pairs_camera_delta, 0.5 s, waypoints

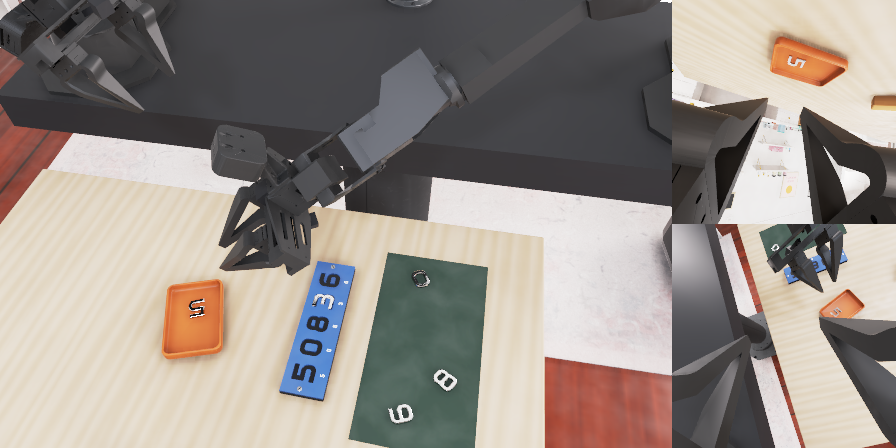R -207 -152 627, 59 65 48, -32 73 -60, 66. L -125 31 648, -74 52 42, 17 75 -64, 32. Camera 607, -5 -64 -77

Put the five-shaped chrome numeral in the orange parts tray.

R: position x=+0 y=+0 z=+0 rotation rx=+0.1 ry=+0.0 rz=+0.0 | L: position x=+19 y=-11 z=-6 rotation rx=+0.4 ry=-0.6 rz=-1.0
